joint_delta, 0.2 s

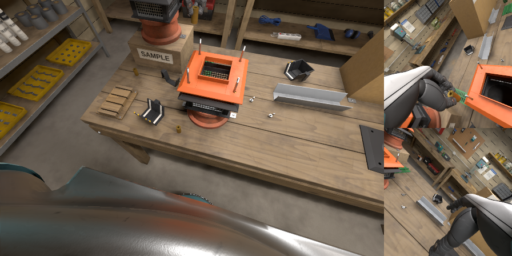R joints 113 92 -72 128 85 -77 32, 442 -381 321, 10 1 -99, 99 9 10, 95, tips 15 -8 124, 24 101 126, 7 102 125. L joints -41 147 64 89 108 -54 22, 598 132 329, -3 1 -100, -87 50 4, 8, tips 14 -34 124, 25 -58 127, 7 -55 125. Torso joints 220. Base. Camera 167 16 514, 45 13 -88, 27 -96 0

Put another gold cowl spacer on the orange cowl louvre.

R501496501503498496506499t500500501i500501500m500500500 L500495500501500500497492t504489497i497511496m500500500 B500478500
